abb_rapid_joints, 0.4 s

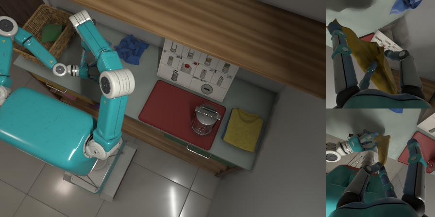R joints 148 40 -110 83 148 -86 171, 395 -55 378, 1 0 -100, -40 -92 0, 0, tips 0 -6 125, 76 0 122, 0 1 126, -83 0 119. L joints 103 47 -110 134 -8 -46 40, 413 -13 153, 53 -76 -38, 73 64 -24, 27, tips 0 21 123, 92 0 112, 0 -20 123, -96 0 109. Torso joints 380. Base. Camera -44 -583 1330, 31 14 -94, 40 -92 0
T_ROB_R: MoveAbsJ [147.7,40.0,-110.4,83.3,147.8,-85.9,170.9], vmax, fine, tool0;
T_ROB_R: g_MoveTo 0.0;
T_ROB_R: Set_thumb [0.0,-5.7,125.0];
T_ROB_R: Set_index [75.7,0.0,122.0];
T_ROB_R: Set_middle [0.0,1.3,125.9];
T_ROB_R: Set_ring [-83.0,0.0,118.8];
T_ROB_L: MoveAbsJ [102.8,47.2,-109.6,133.8,-8.5,-45.9,39.8], vmax, fine, tool0;
T_ROB_L: g_MoveTo 27.5;
T_ROB_L: Set_thumb [0.0,20.5,123.0];
T_ROB_L: Set_index [92.3,0.0,112.0];
T_ROB_L: Set_middle [0.0,-20.3,123.0];
T_ROB_L: Set_ring [-96.1,0.0,108.6];
Set_torso [379.5];
Set_base [0.0,0.0,0.0];

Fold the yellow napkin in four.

T_ROB_R: Set_thumb [0.0,25.7,99.2];
T_ROB_R: Set_index [75.6,0.0,122.1];
T_ROB_R: Set_middle [0.0,-41.3,86.1];
T_ROB_R: Set_ring [-85.4,0.0,116.9];
T_ROB_L: g_MoveTo 12.0;
T_ROB_L: Set_thumb [0.0,11.7,123.0];
T_ROB_L: Set_index [96.2,0.0,108.1];
T_ROB_L: Set_middle [0.0,-12.1,123.2];
T_ROB_L: Set_ring [-96.0,0.0,108.7];
